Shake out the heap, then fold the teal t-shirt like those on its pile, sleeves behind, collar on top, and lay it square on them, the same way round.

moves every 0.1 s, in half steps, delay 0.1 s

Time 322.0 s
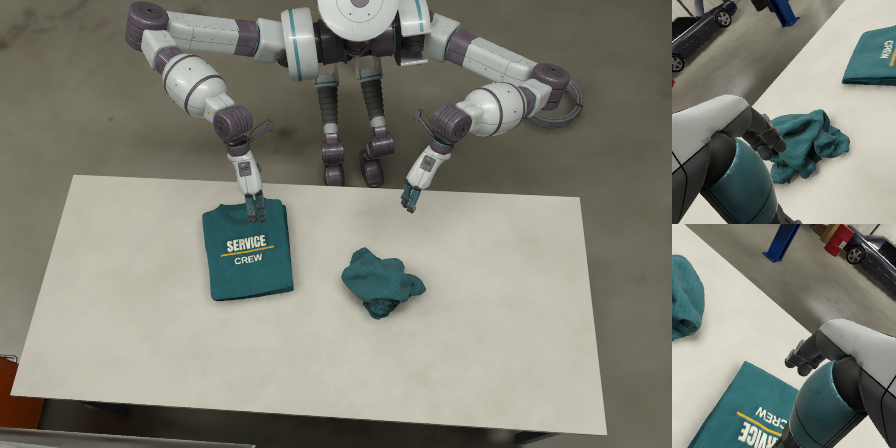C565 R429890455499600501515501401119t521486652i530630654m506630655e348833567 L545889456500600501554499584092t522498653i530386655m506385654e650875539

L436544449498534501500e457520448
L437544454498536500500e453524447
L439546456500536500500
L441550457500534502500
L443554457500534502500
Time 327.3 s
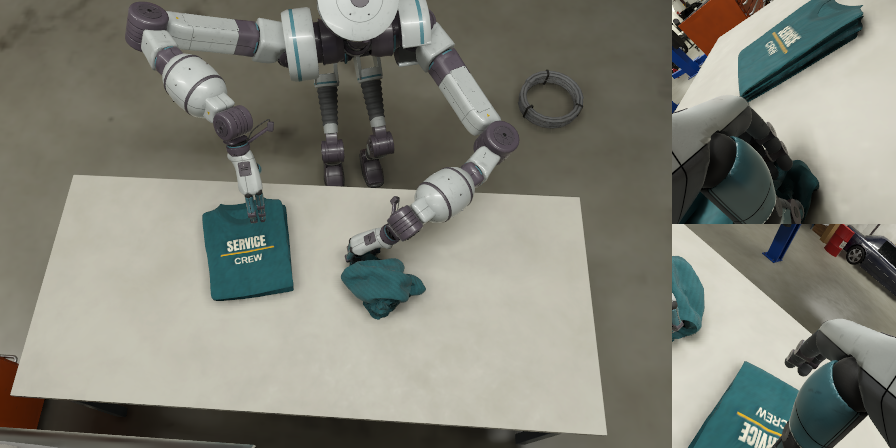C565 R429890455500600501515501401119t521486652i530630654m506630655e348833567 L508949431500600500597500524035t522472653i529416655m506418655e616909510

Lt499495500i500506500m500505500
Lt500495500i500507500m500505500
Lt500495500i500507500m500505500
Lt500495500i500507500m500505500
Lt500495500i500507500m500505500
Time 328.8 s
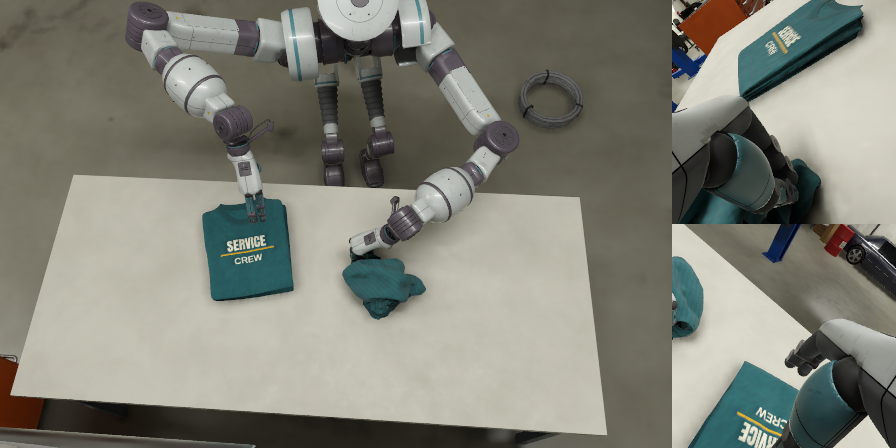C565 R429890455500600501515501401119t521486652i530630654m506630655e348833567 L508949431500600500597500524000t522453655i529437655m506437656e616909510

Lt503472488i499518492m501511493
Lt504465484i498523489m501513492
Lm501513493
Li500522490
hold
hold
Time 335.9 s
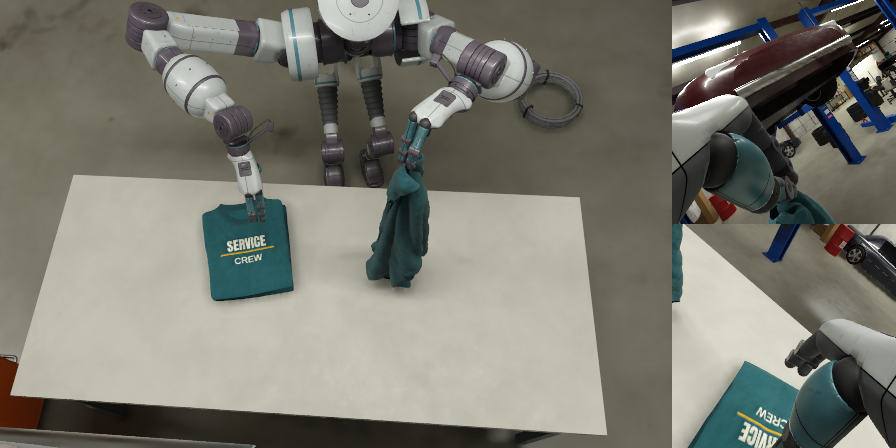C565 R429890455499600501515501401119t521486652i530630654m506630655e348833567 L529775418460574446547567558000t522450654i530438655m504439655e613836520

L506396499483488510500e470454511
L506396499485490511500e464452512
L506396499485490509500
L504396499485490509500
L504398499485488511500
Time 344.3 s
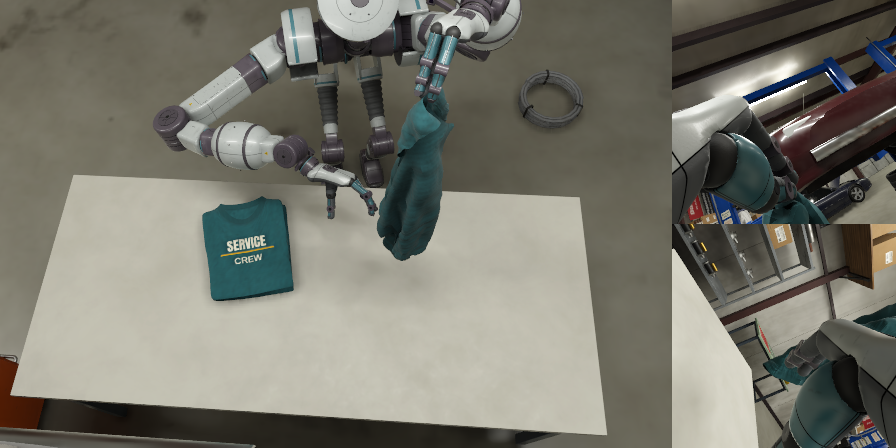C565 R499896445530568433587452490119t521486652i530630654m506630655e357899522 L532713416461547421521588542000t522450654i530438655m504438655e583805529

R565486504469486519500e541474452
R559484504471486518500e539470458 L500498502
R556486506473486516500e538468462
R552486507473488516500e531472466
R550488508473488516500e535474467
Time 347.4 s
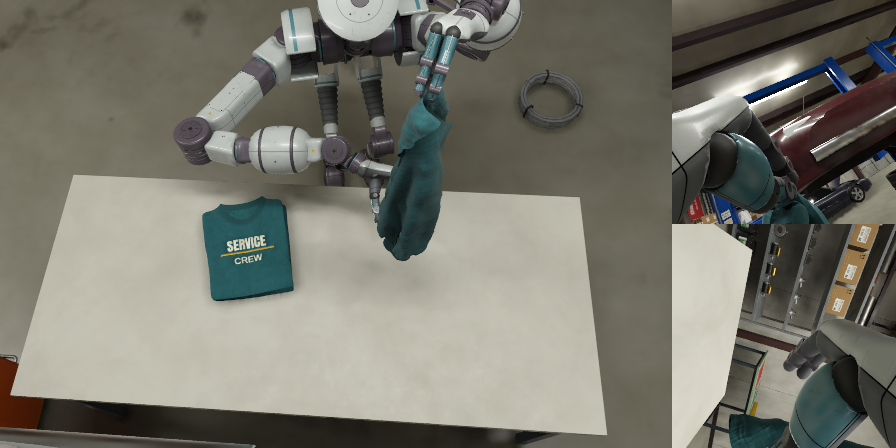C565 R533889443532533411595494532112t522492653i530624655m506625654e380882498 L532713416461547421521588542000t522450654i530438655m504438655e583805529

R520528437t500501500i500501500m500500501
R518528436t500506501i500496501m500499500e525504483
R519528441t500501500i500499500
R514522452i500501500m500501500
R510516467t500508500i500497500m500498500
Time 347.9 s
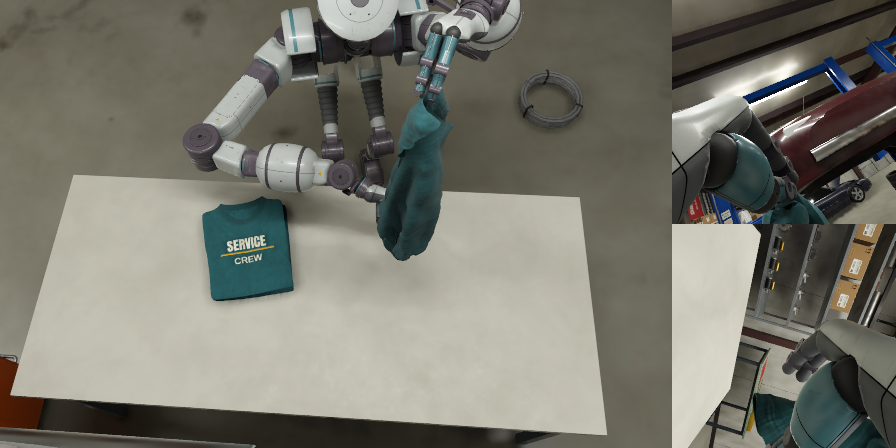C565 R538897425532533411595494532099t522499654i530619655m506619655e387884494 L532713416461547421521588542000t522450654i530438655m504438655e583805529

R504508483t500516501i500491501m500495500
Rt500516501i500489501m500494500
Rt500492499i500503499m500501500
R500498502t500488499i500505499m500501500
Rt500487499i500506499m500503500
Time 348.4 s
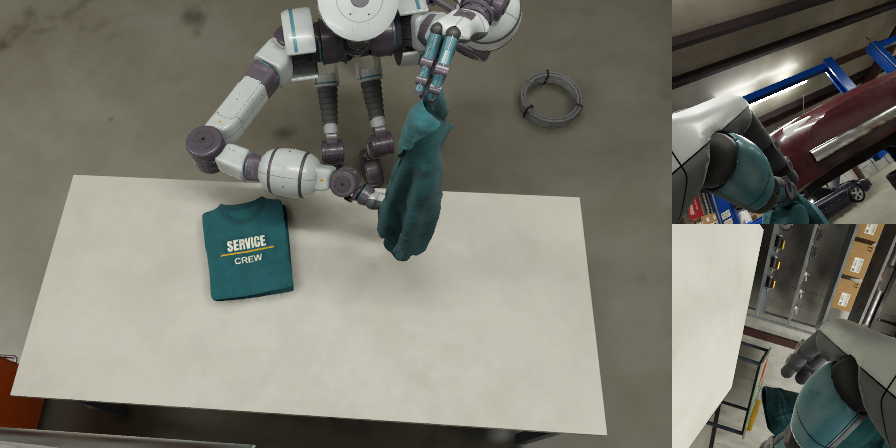C565 R539899422532533411595494532082t522511654i530612656m506615655e389885492 L532713416461547421521588542000t522450654i530438655m504438655e583805529

Rt500498500m500499500
Rt500504500i500497500m500496500
Rt500504500
Rt500503500m500495500
Rt500503500i500497500m500495500
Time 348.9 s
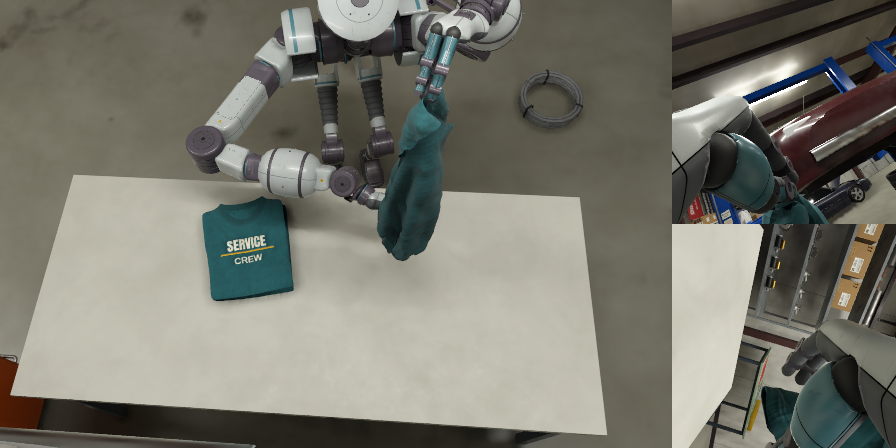C565 R539899422532532411595494532090t522503654i530615655m506614655e389885492 L532713416461547421521588542000t522450654i530438655m504438655e583805529

Ri500497500m500495500
Rt500503500i500497500m500495500
Rt500503500i500497500m500495500
Rt500503500i500497500m500495500
Rt500503500i500497500m500495500
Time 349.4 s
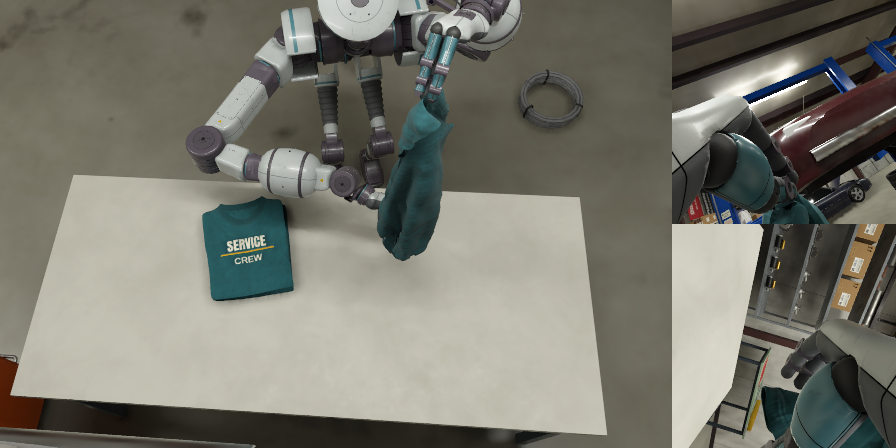C565 R539899422532532411595494532080t522507654i530610655m506605655e389885493 L532713416461547421521588542000t522450654i530438655m504438655e583805529

Rt500503500i500497500m500495500
Rt500503500i500496500m500495500
Rt500503500m500495500
Rt499503500i500496500m500495500
Rt499503500i500496500m500494500
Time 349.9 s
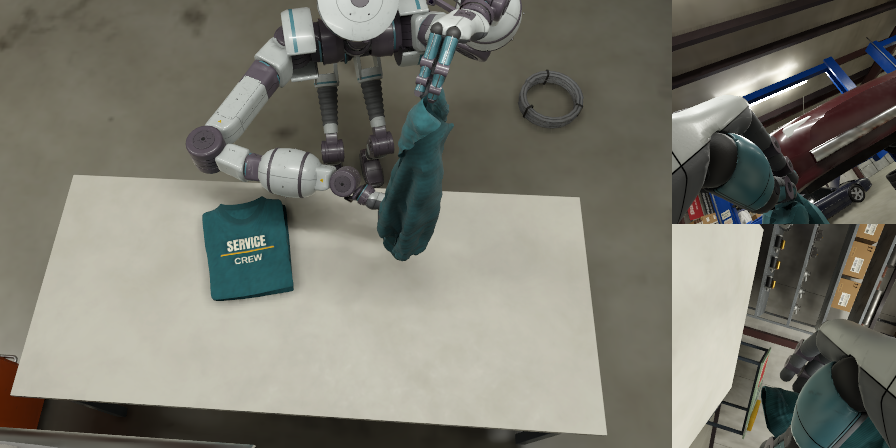C565 R539899422532532411595494532069t522511654i530605655m506598655e389885493 L532713416461547421521588542000t522450654i530438655m504438655e583805529

Rt500504500i500496500m500495500
Ri500496500m500494500
Rt500504500i500495500m500494500
Rt500504500i500495500m500494500
Rt500504500i500495500m500494500
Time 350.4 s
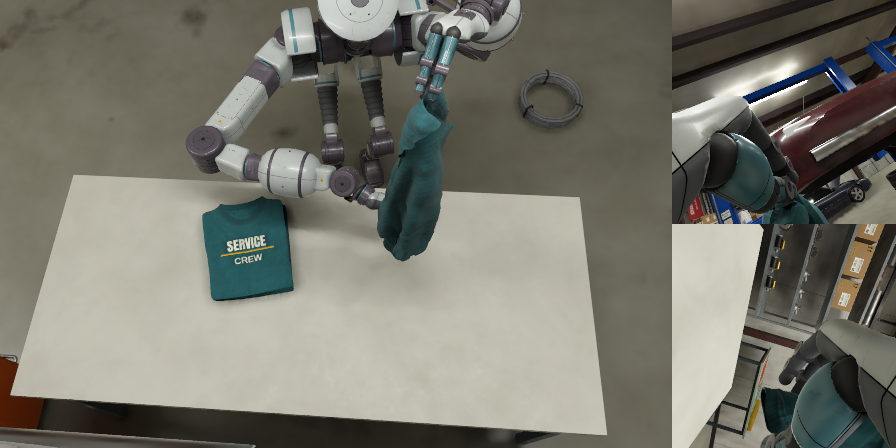C565 R539899422532532411595494532056t521516654i530598655m506589655e389885493 L532713416461547421521588542000t522450654i530438655m504438655e583805529

Rt500505500i500494500m500494500
Rt500505500i500494500m500494500
Rt500505500i500494500m500494500
Rt500506500i500494500m500494500
Rt500506500i500494500m500494500
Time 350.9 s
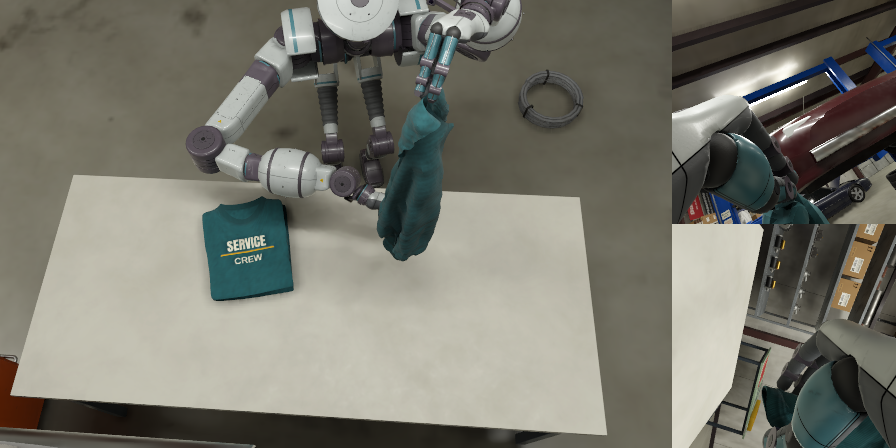C565 R539899422532532411595494532042t522523654i529590655m506580655e389885493 L532713416461547421521588542000t522450654i530438655m504438655e583805529

Rt500506500i500494500m500494500
Rt500506500i500494500m500494500
Rt500506500i500494500m500494500
Rt500506500i500493500m500494500
Rt500506500i500493500m500494500
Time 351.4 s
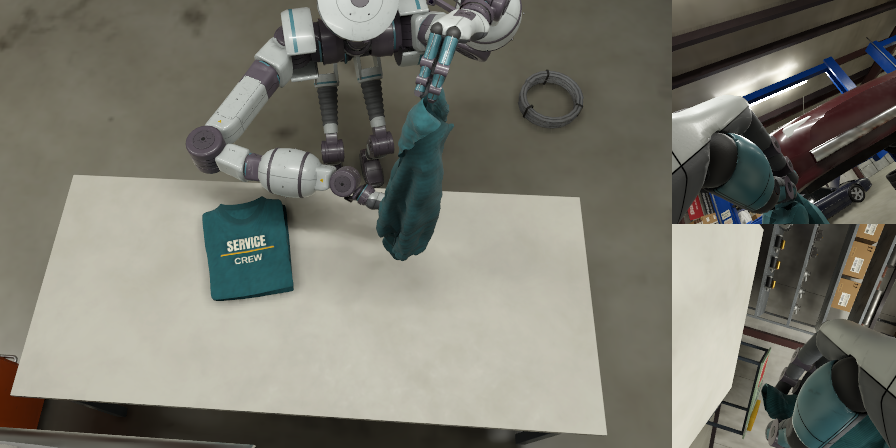C565 R539899422532532411595494532022t522532654i529580655m506570655e389885493 L532713416461547421521588542000t522450654i530438655m504438655e583805529

Rt500507499i500493499m500494499
Rt500507499i500493499m500494499
Rt500506500i500494500m500495500
hold
Rt499505500i500495500
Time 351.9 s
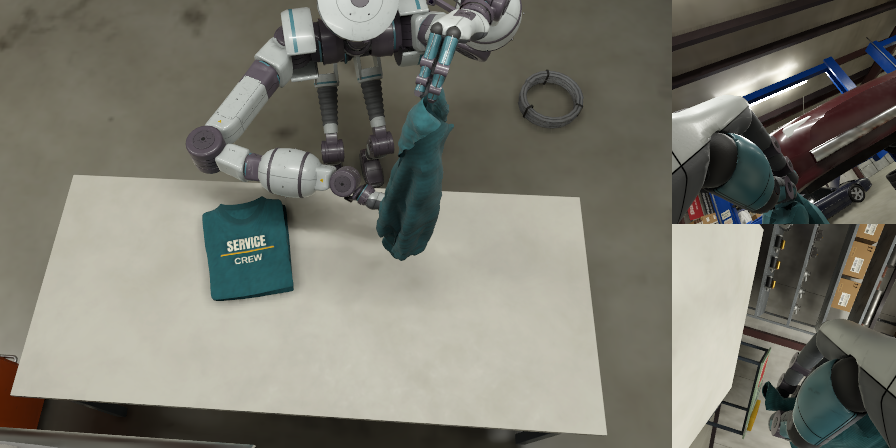C565 R539899422532532411595494532005t522541653i529570655m506562655e389885493 L532713416461547421521588542000t522450654i530438655m504438655e583805529

Rt499506500i500494500
Rt500507499i500493499
Rt500505499i500493499m500498499
Rt501518495i500489496m500494497
Rt503529489i499482492m501490494
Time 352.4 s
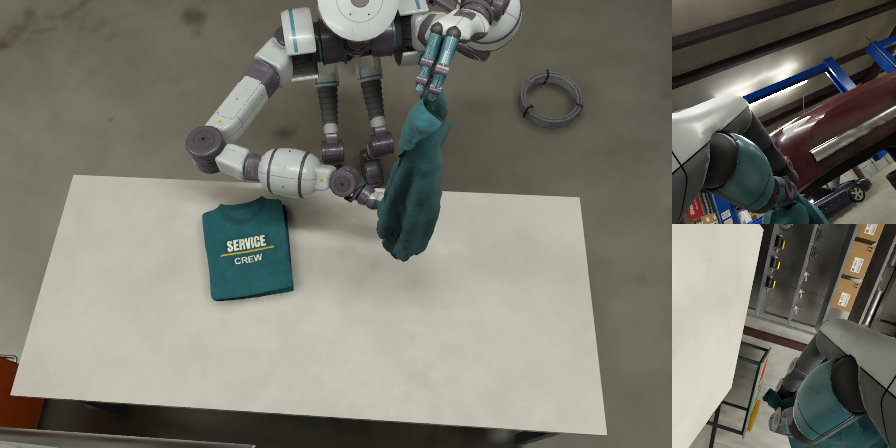C565 R539899422532532411595494532001t521542654i530565656m506562656e389885493 L532713416461547421521588542000t522450654i530438655m504438655e583805529

Rt504537485i499478490m501487493
Ri499478490
hold
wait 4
R500500498
hold
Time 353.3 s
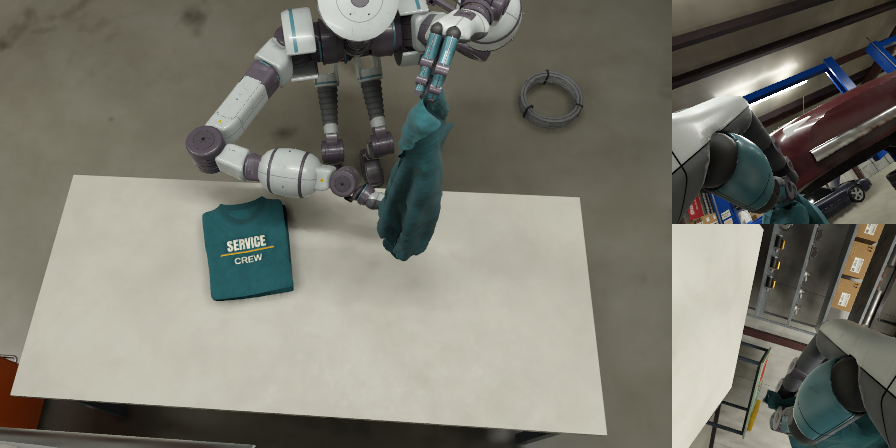C565 R539899422532532411595494532000t521543654i530564655m505563656e389885492 L532713416461547421521588542000t522450654i530438655m504438655e583805529

hold
hold
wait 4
R480498497503500497500 L522504503
R456492493508502492500 L548512508500502500500
R432484485511502488500 L579520513
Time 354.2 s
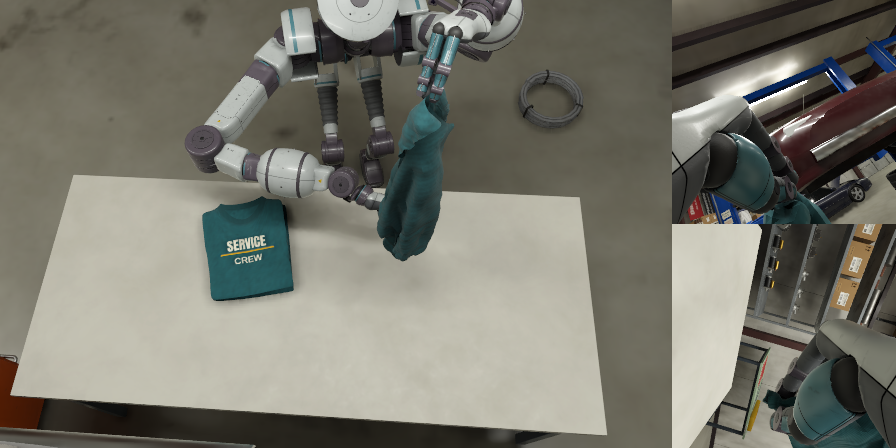C565 R537899421533533411595492532000t521543654i530564655m505563656e388885493 L534714416461547421521588542000t522450654i530438655m504438655e584805529

R420478482514502485500 L595528517502504499500
R412474481516504483500 L603532517e579534507
R412468483516504483500 L599536516502504499500e576536510
R416464483516502483500 L595538517502504499500e572538509
R419462484516502485500 L593542517504504499500e566540508
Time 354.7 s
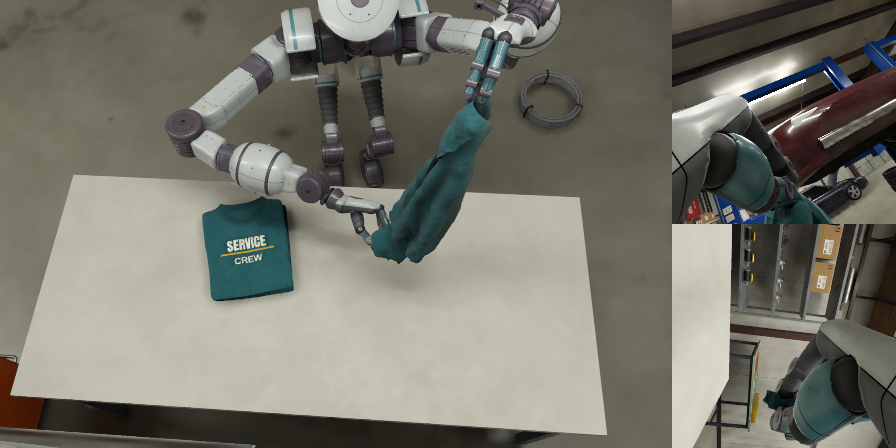C565 R516893417535540415593475527000t520543654i530564655m505563656e373880504 L558722420459548422523588543000t522450654i530438655m504438655e603814530

R428460484516504485500e462444546 L583540514502504499500e560536508
R435462486516504485500e467492535 L575540512503504497500
R437464487516504485500e469528527 L571540511
R433458486518504484500e471540528 L575546512504504499500
R432450485519504482500e473538524 L583558512504504499500
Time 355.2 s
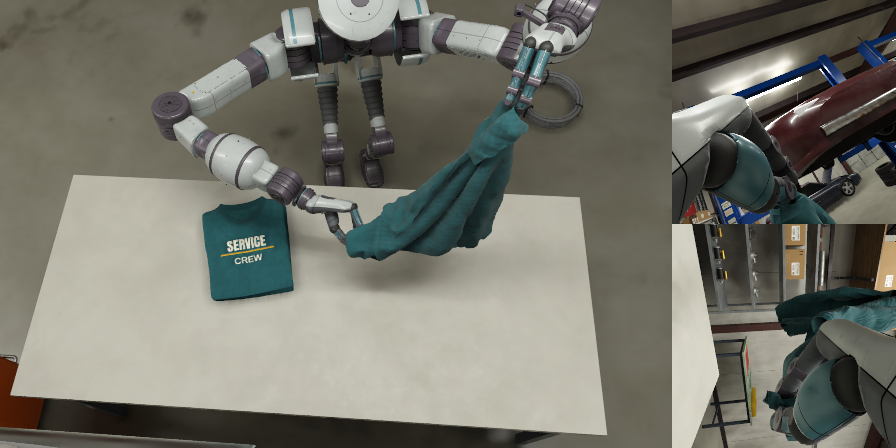C565 R500884415538546420590461521000t520543654i530564655m505563656e363872515 L577731423458550424525587543000t522450654i530438655m504438655e619824532

R435438486519504480500e475526525 L587560515502504499500
R443438490519504480500m502486492e483516519 L585566515503504497500
R447432489522504479500e486504517 L577566515505506497500
R451432490522504477500e488494516 L571570513
R455424491525504475500 L566576510504504499500
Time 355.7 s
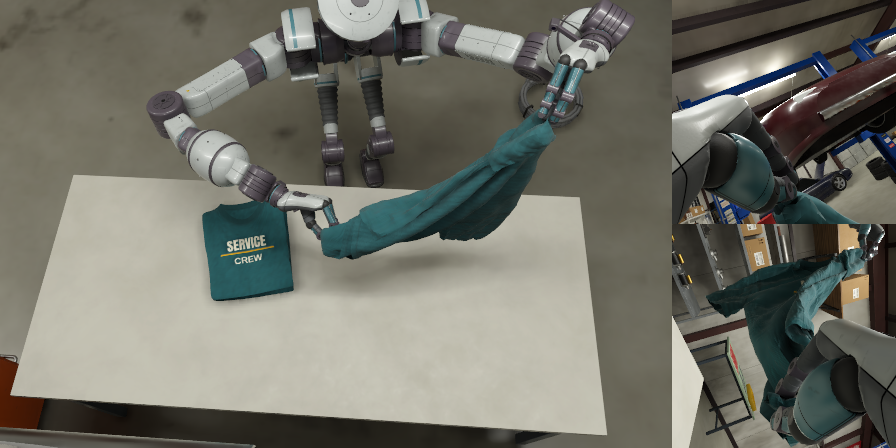C565 R484867412545553428581442508000t520543654i530564655m503563656e358878520 L599749427456553427528585545000t522450654i530438655m504438655e634837536

R459420492525506475500 L567580510502504499500
R465414493525506475500 L563584511502506499500
R467412492523506475500 L563586511504506499500
R469406492523506475500e501468506 L557588510505504497500
R468404494522506477500e503460505 L553588509503504497500e540558528
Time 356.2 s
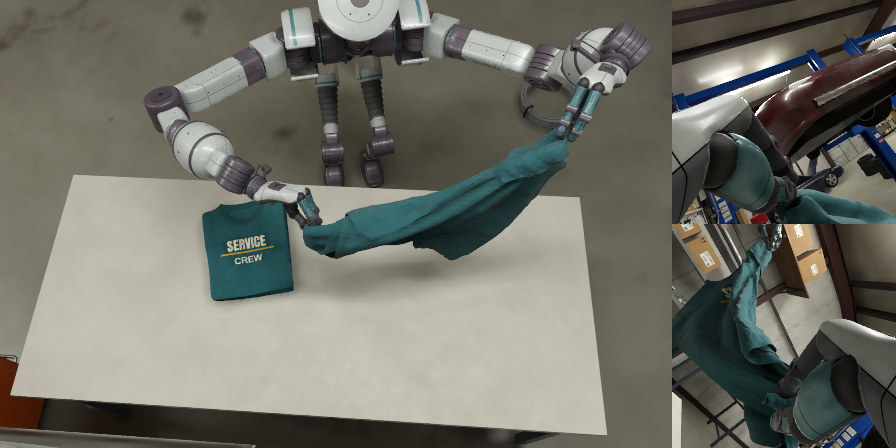C565 R475849410553557437568427492000t520544654i530564655m503563656e356874523 L614768429455554429530584545000t522450654i530438655m504439655e646854540

R470398495522506477500e505458503 L549592510502504499500e540562530
R472398495523506475500e511458498 L547592509504504499500e538562530
R476396496525506475500e513454497 L542594506504504499500e532560530
R481396495525506475500e515456496 L536590505503506497500e525556531
R484396496525506475500m503489494e519462490 L528588505503506497500
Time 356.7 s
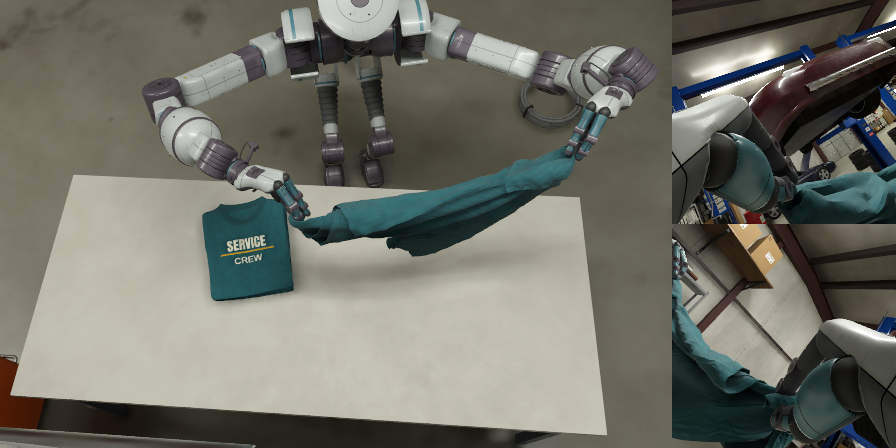C565 R468823409563557446551418473000t521546653i530565655m504561655e358864523 L626791431454557432532582546000t522450654i530438655m504439655e656871548

R488398497523506475500e523468483 L519582505
R496398499522506477500e524466485 L510582502504504499500
R504398501520506478500e529466480 L502578500504504499500
R514396501517506480500e538470470 L500576500504504499500
R522398501517504481500e542468471 L498576500503504497500
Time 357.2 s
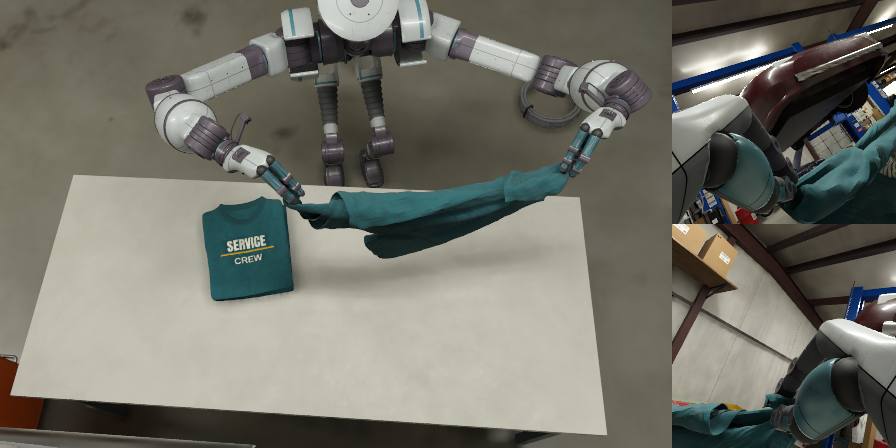C565 R467794409573553456530418452000t521546653i530565655m505561655e365855519 L631815432452559435535581547000t522450654i530438655m504439655e662884556

R532402504516504483500e549462467 L498574501503506497500
R541404508514504483500e551462469 L496570501
R548408508514506483500e555462468 L494562501504504499500
R553410509514506483500e559462469 L490560500504504499500
R557412510514504483500e566460467 L488558499502504499500
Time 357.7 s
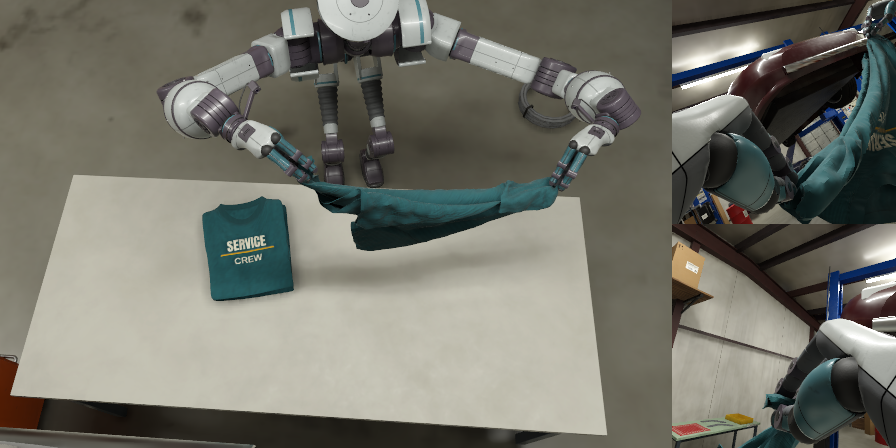C565 R477769410579547461517422439000t521546653i530565655m505561655e377846510 L629833433451561438538579548000t522450654i530438655m504439655e664893562

R564416509514504485500e572462468 L486556499502504499500
R567420510514504485500e576460469 L484550498502504499500
R571422511514504485500e576458475 L482546498502504499500
R571424511514504487500e579458480 L480544499
R573426512512504486500e579452486 L476542498502502499500
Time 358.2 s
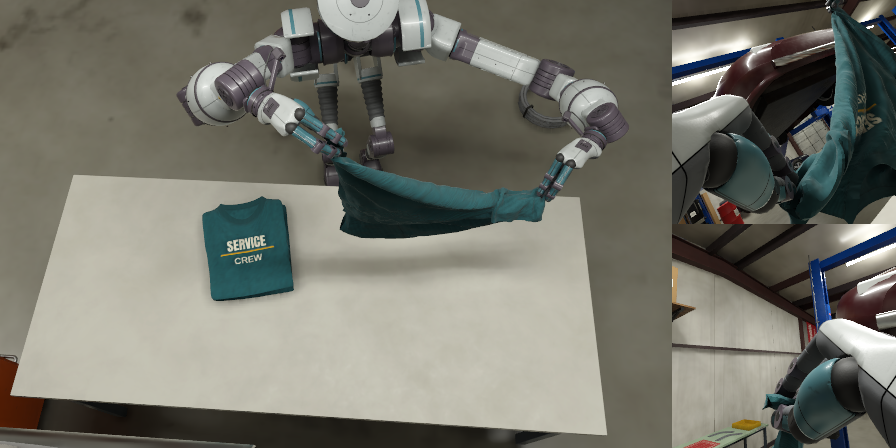C565 R492750412584542465506429430000t520546653i530565655m505561655e396836502 L626845432450563440540578548000t522450654i530438655m504439655e665900565

R577430513512506486500e583454487 L472540497502502499500
R575436512512506486500e580458491 L472534497502504499500
R559450510509504490500 L476526498
R540466506506502493500 L484516498
R516484502 L490506500
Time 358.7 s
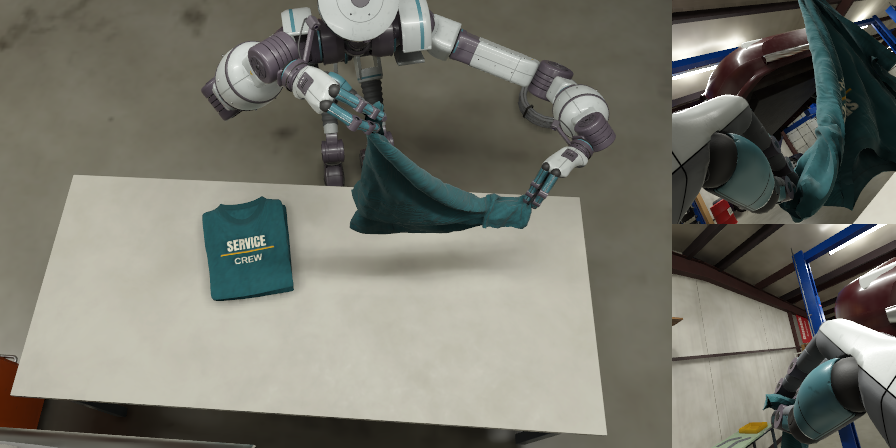C565 R511733415587536467497437422000t520546653i530565655m505561655e416825499 L619855432449564442542577548000t522450654i530438655m504439655e666903566

L494502499
L498500500
hold
hold
hold
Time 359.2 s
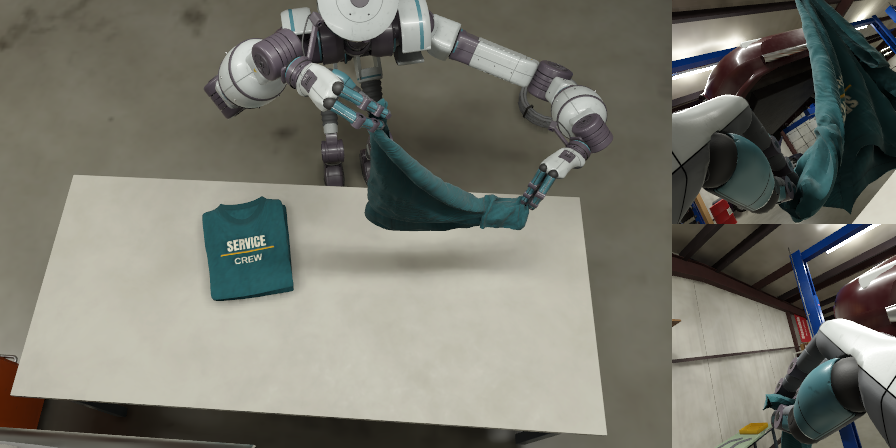C565 R513731415587536467495438422000t520546653i530565655m505561655e419823500 L618856431449564442542577548000t522450654i530438655m504439655e665904566

hold
hold
hold
hold
hold
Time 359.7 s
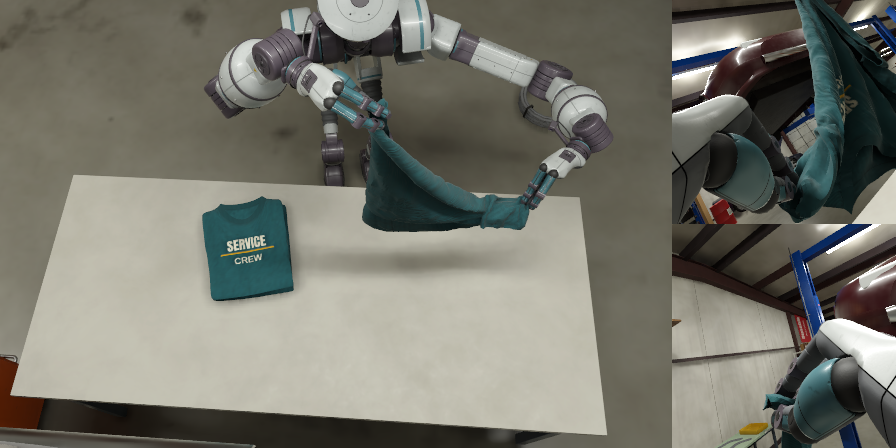C565 R513731415587536467495438422000t520546653i530565655m505561655e419823500 L618856431449564442542577548000t522450654i530438655m504439655e665904567

hold
hold
hold
hold
hold
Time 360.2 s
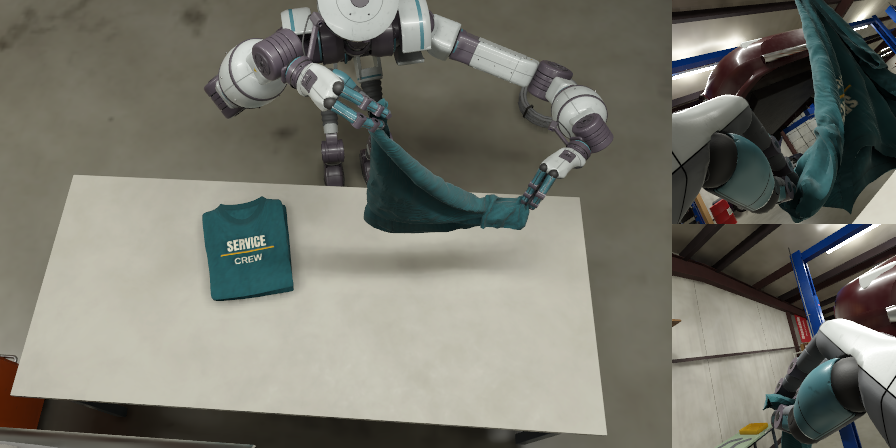C565 R513731416587536467495438422000t520546653i530565655m505561655e419823500 L618856431449564442542577548000t522450654i530438655m504439655e665904567

hold
hold
hold
hold
hold
hold
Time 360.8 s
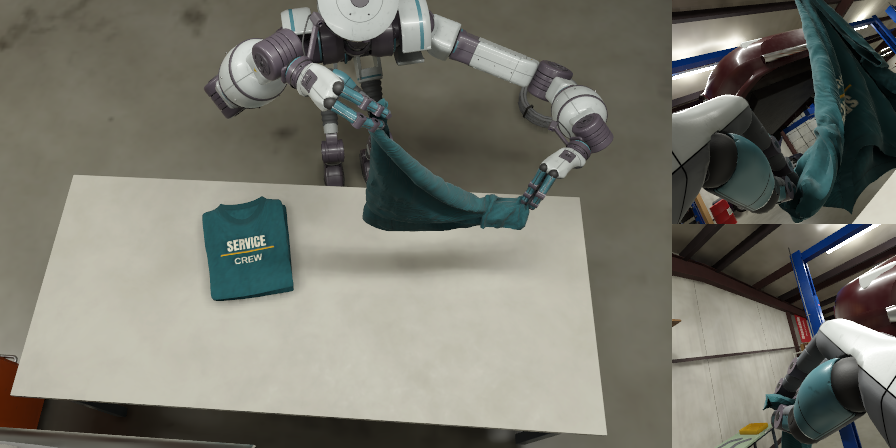C565 R513731416587536467495438422000t520546653i530565655m505561655e419823500 L618856431449564442542577548000t522450654i530438655m504439655e665904567

hold
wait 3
Lt503472488i499517492m502507495
Lt500501499i500488503m501484501
Lt500533502i501459503m499457502
Lt499551501i501445500m501446500
